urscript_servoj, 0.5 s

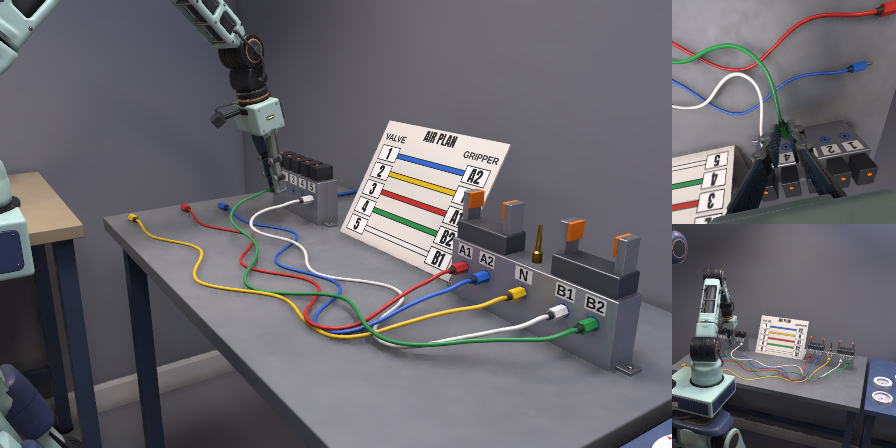R joints -19 40 0 92 -5 34 18, 611 181 91, 24 3 -97, -9 100 1, 15. Torso joints 393. Base. Camera 19 -992 422, 51 80 -31, 84 -54 0
servoj([-0.3279, 0.7024, -0.0020, 1.6006, -0.0912, 0.5990, 0.3102])
rq_move(227)
set_torso([0.393])
set_base([0.000, 0.000, 0.0000])

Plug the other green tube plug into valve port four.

servoj([-0.3501, 0.7698, -0.0418, 1.5415, -0.0874, 0.5900, 0.3828])
rq_move(255)
set_base([0.000, 0.000, -0.0001])
